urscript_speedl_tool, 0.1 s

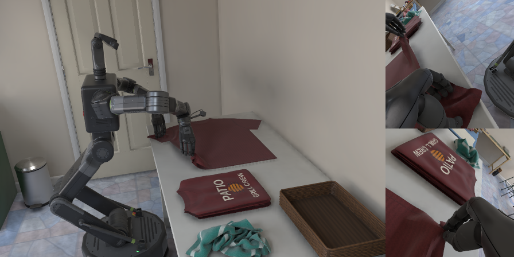R -57 786 1602, 0 100 1, 18 1 -98, 0, tips 14 41 124, 19 53 126, 5 46 123, -12 47 122, -27 49 110. L -275 851 2026, 1 100 0, -19 1 98, 48, tips 14 -14 124, 21 -77 125, 4 -76 125, -13 -75 121, -28 -78 109. Base. Camera 1667, -2 38 93, 100 7 0

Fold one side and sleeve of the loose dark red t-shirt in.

speedl(in_tool([0.000, 0.000, 0.000, 0.00, 0.00, 0.00]), a=5) # right
rq_move(255) # right
set_thumb([0.000, 0.000, 0.000]) # right
set_index([0.000, 0.000, 0.000]) # right
set_middle([0.000, 0.000, 0.000]) # right
set_ring([0.000, 0.000, 0.000]) # right
set_little([0.000, 0.000, 0.000]) # right
speedl(in_tool([0.000, 0.000, 0.000, 0.00, 0.00, 0.00]), a=5) # left
rq_move(152) # left
set_thumb([0.009, -0.013, 0.000]) # left
set_index([0.000, 0.011, 0.001]) # left
set_middle([0.000, 0.012, 0.000]) # left
set_ring([0.000, 0.014, 0.000]) # left
set_little([0.000, 0.011, 0.000]) # left
set_base([0.000, 0.000, 0.00])
